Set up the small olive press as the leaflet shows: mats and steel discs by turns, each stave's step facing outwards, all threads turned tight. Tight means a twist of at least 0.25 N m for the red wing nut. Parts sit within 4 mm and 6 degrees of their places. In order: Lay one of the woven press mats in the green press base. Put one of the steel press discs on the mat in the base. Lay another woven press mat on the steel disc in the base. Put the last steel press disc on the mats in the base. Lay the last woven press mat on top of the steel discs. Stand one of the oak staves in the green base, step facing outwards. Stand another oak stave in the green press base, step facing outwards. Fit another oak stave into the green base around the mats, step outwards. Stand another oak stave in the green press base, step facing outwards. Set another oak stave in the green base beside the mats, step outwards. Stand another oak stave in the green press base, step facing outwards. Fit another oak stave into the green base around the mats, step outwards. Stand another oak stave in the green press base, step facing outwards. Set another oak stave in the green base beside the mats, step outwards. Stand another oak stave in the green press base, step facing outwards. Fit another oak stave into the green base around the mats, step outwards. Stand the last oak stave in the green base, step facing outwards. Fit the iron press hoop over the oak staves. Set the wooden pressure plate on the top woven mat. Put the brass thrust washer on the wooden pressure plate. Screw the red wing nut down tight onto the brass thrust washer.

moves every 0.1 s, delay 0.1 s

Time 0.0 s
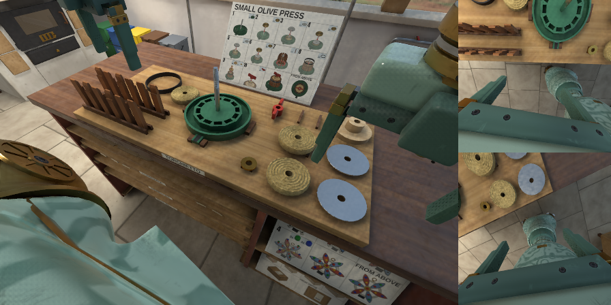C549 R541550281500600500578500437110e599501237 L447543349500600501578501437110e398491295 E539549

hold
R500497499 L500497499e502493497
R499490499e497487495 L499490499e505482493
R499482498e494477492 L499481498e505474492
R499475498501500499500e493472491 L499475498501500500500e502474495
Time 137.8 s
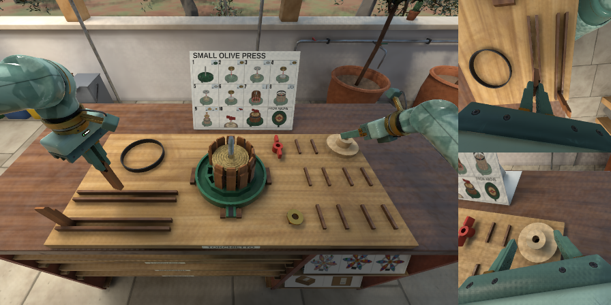C548 R605613375475576559592500539075e620577270 L424596326499600501469500405008e375536273 E500548

L564500509500526499500
L564501510500526499500
L564501510500526499500
L563501509501525500500
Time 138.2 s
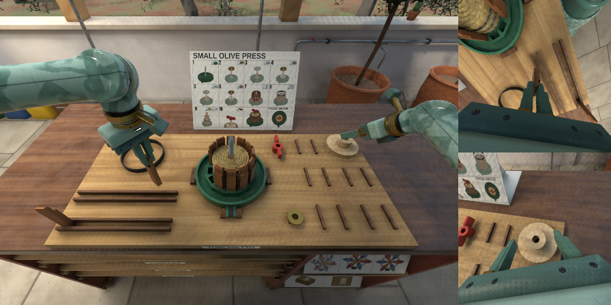C548 R605614375475576559592500539075e620577270 L454595330499600500432500426008e391534290 E500548

L562501509501523500500
L555501508501516499500
L547501507501509499500
L536501506500504499500
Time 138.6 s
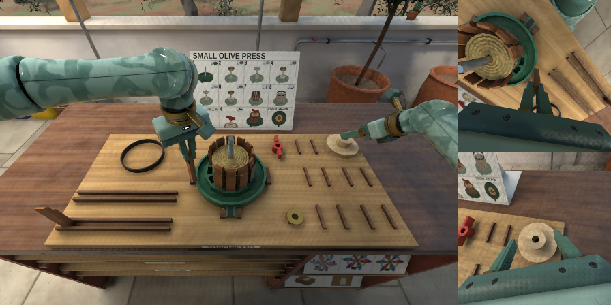C548 R605614375475576559592500539075e620577270 L479596334499600501414500448008e411536303 E500548

L526501504
L515503503
L506504502
L501504501
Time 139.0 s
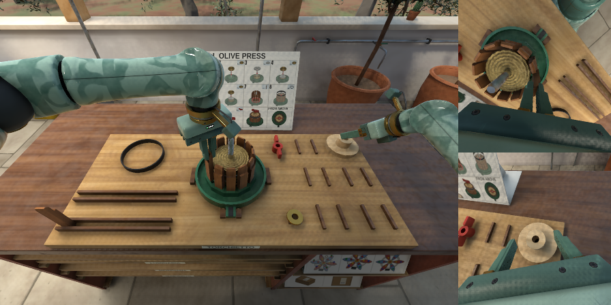C548 R605614375475576559592501539075e620577270 L489597336499600500413500450008e422537307 E500548

hold
hold
L500500499
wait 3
L500500500501500500500
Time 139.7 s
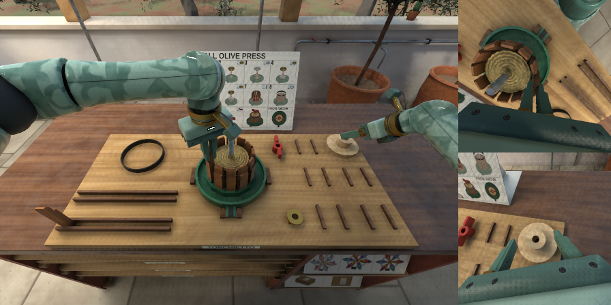C548 R605614375475576559592501539075e620577270 L489598336500600501413500450008e423538307 E500548

L501502500
L501503499
L500504499
L500504500
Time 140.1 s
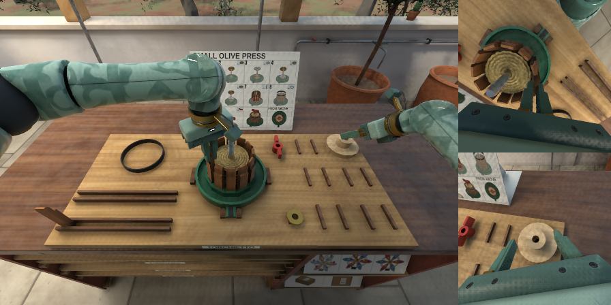C548 R605614375475576559592501539075e620577270 L490599336500600501413500450008e423538307 E500548

L500504500
L500503499
L500503499
hold
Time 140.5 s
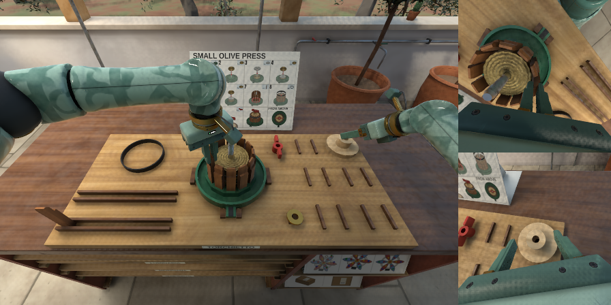C548 R605614375475576559592501539075e620577270 L490601336500600501413500450008e423540307 E500548

hold
hold
L499505500
L499510500
L500509499
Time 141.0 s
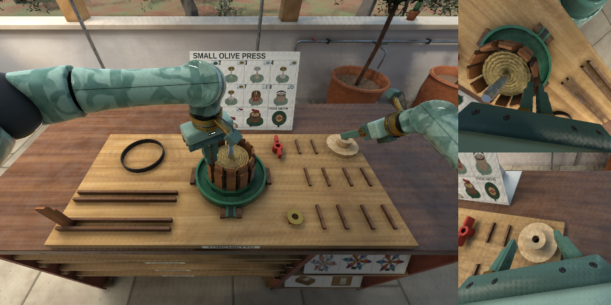C548 R605614375475576559592501539075e620577270 L490602336499600501413500450008e423541308 E500548

L500506499500500500512
hold
hold
hold
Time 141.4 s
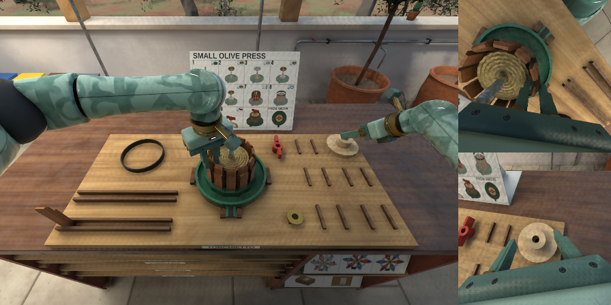C548 R605614375475576559592501539075e620577270 L489605336499600501413500450020e423543307 E500548

L500498500
L500490500
L499482499
L494481498
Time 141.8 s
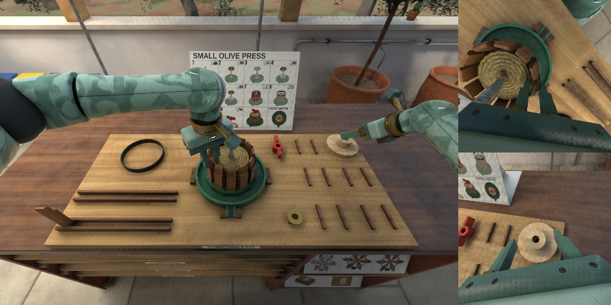C548 R605614375475576559592501539075e620577270 L490604336499600501413500450020e423542307 E500548

L487484497500499500500
L473483493500495500500
L459481489500491500500
L448484484500485500500
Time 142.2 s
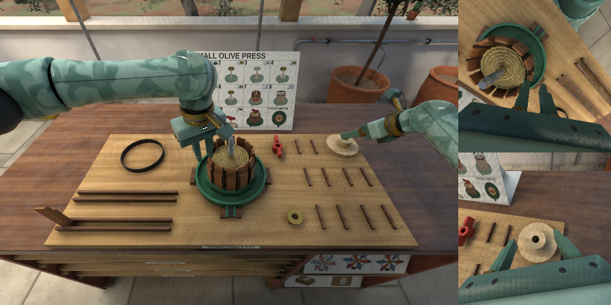C548 R605614375475576559592501539075e620577270 L486597335500600502414500449020e417536306 E500548

L441490481499479500506
L440499479499476500500
L441507478499476500500
L441511477499476501500
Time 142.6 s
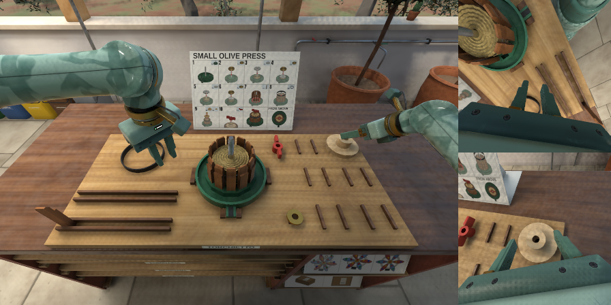C548 R605614375475576559592501539075e620577270 L461592327500600502432502427026e396532294 E500548

L440511476499476501500
L440509477499476500500
L440507478499476500500
L440506478499476501500
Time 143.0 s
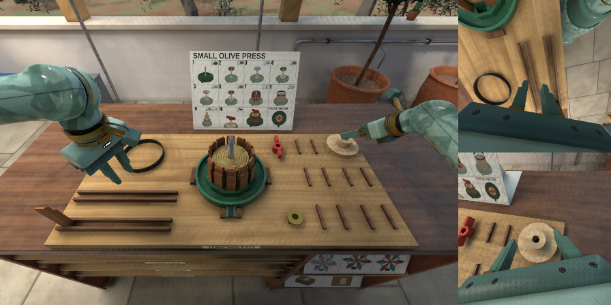C548 R605614375475576559592501539075e620577270 L436596318500600502461502408026e377535275 E500548

L440505478499476501500
L443505479499480501500
L446505480499485500500
L455504484500492501500
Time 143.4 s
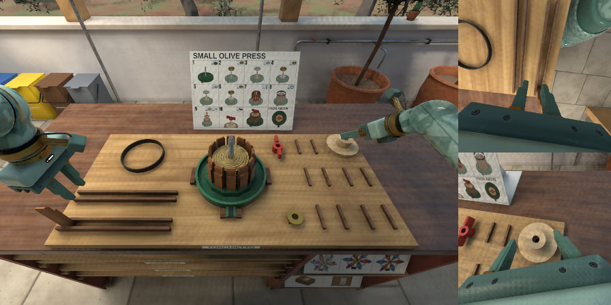C548 R605614375475576559592501539075e620577270 L411598309500600501493501400026e366539252 E500548

L465503488500497501500
L477502492
L485501495
L492501497
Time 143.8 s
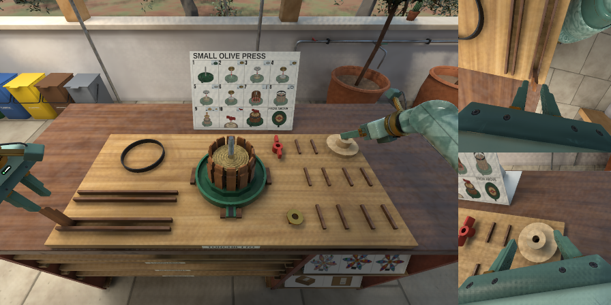C548 R606614375475576559592501539075e620577270 L396600304500600501500501400026e364541239 E500548

hold
L499500499
hold
L500500500
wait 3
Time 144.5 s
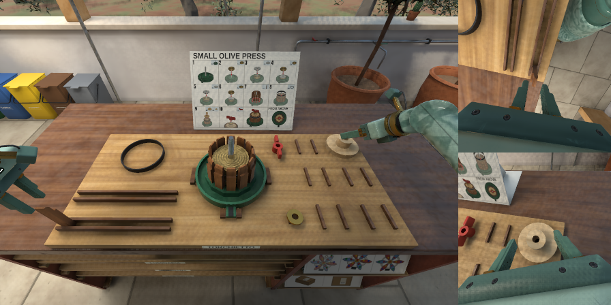C548 R605614375475576559592500539075e620577270 L394600303499600500500500400026e364541237 E500548

L500508500
L501516500
L501519500
L500517499
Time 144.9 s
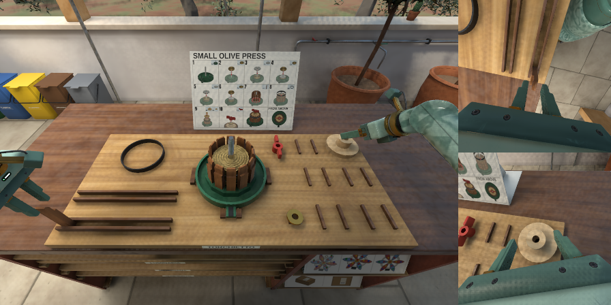C548 R605614375475576559592500539075e620577270 L394605303499600500500500400026e364541238 E500548

L500511499
L500505500500499500474
hold
hold
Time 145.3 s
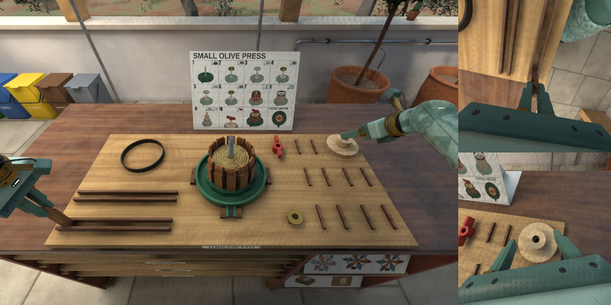C548 R605614375475576559592500539075e620577270 L394609303499600500501500400008e364542238 E500548

L500500499
L500498499
L500490499
L501480500
L505480502
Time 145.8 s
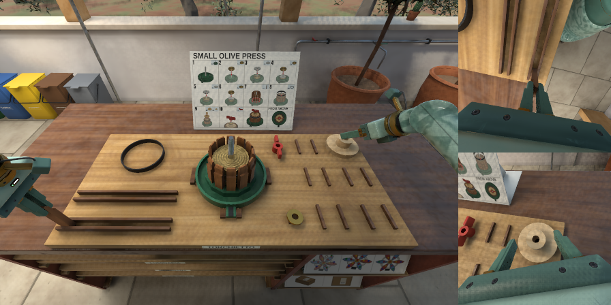C548 R606614375475576559592500539075e620577270 L394608303499600500501500400008e364542238 E500548

L512485504500499500500
L527487510500494500500
L541485515500486500500
L551483519500476500500e510487548
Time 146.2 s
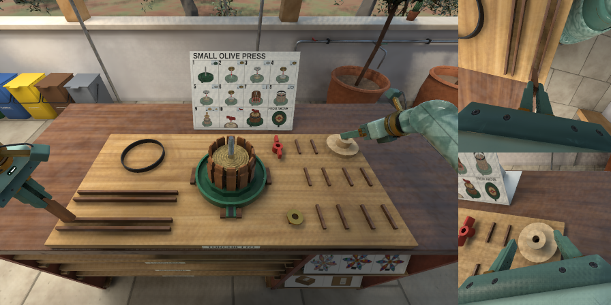C548 R606614375475576559592500539075e620577270 L398601304500600500502500400008e364540242 E500548

L556484521500467500500e516481554
L557486523500463500500
L557492524500462499500
L557498526500461499500
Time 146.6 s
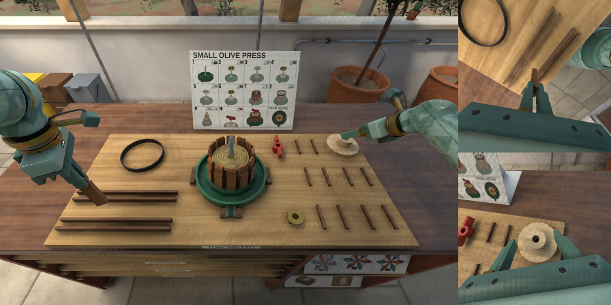C548 R605613375475576559592500539075e620577270 L422593314499600501545501411008e371533264 E500548

L557503527501462499500
L557504529501461500500
L557503529501462499500
L557503528501463499500
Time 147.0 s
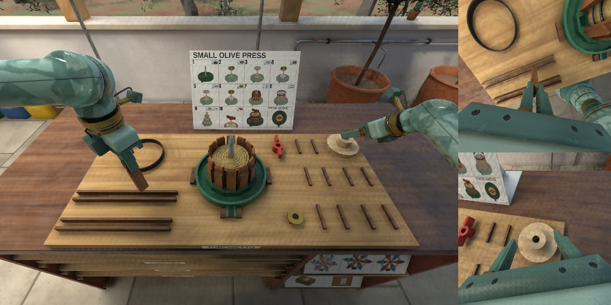C548 R606613375475576559592500539075e620577270 L446594326498600501586502449008e387527286 E500548

L555503528501465499500
L550503526501474499500
L545503523501484499500
L536503518501492499500
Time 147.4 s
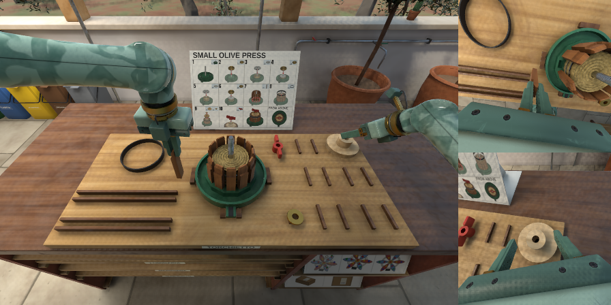C548 R605613375475576559592500539075e620577270 L469595337498600501600502493008e409523301 E500548

L527502513
L516503508
L507504504
L502504501
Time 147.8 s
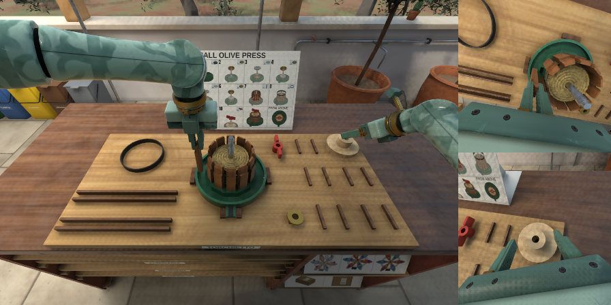C548 R605613375475576559592500539075e620577270 L481596343499600501600501501008e422524305 E500548

L500503500
hold
hold
hold
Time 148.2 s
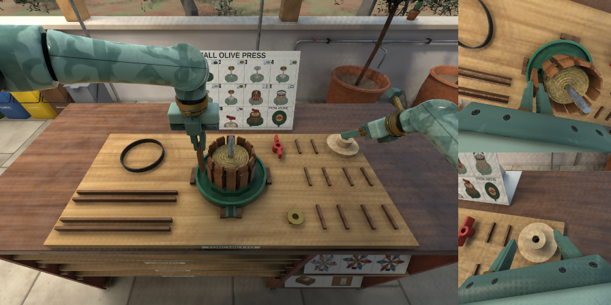C548 R605613375475576559592501539075e620577270 L482598343499600502600501500008e422525306 E500548

L501499500
L503500500
L505500500
L505500500
L505500500
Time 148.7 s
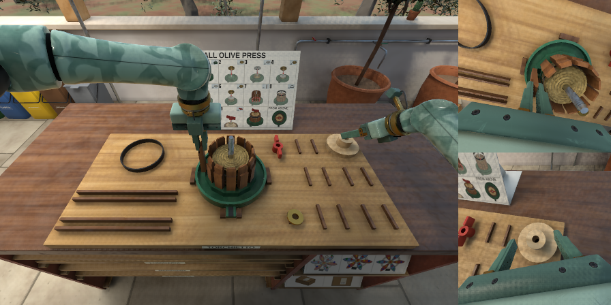C548 R605613375475576559592501539075e620577270 L483598344499600502600501500008e423525306 E500548

L505500499499501500500
L505500499
L505500500
L505501500
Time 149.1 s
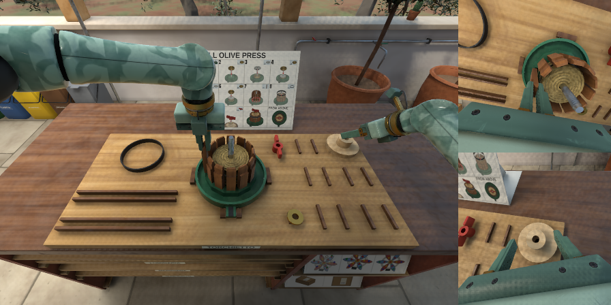C548 R605613375475576559592501539075e620577270 L485598344499600501600501500008e425526307 E500548

L505501500
L504501500
L502502500
L500503500
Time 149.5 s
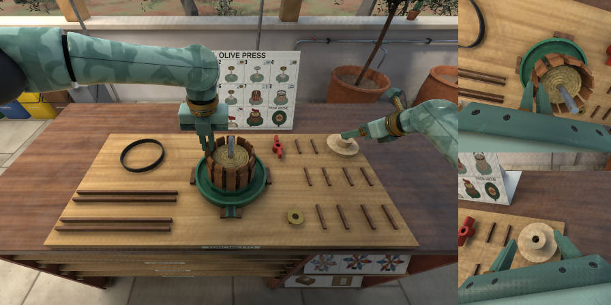C548 R605613375475576559592501539075e620577270 L487599344499600501600501499008e427526307 E500548

L499504499
L500504499
L500504499
L500502500
